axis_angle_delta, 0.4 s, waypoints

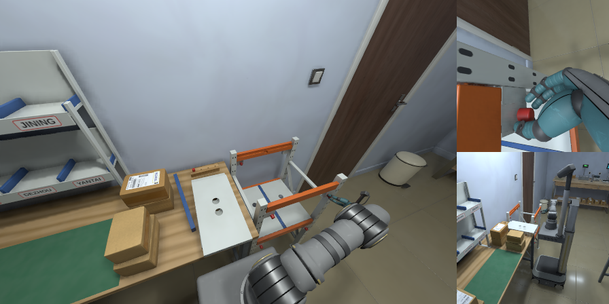R 294 -540 21, 93 27 -24, 0 -67 -74, 30, tips 12 18 104, 18 60 105, 3 61 106. Base. Camera 20 129 711, 74 -25 -63, -33 -94 0

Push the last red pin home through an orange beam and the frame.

position: -2.7 0.1 0.1; gripper: 2.9; thumb: 0.0 0.0 0.0; index: 0.0 0.0 0.0; middle: 0.0 0.0 0.0
base: 0.0 0.0 0.0
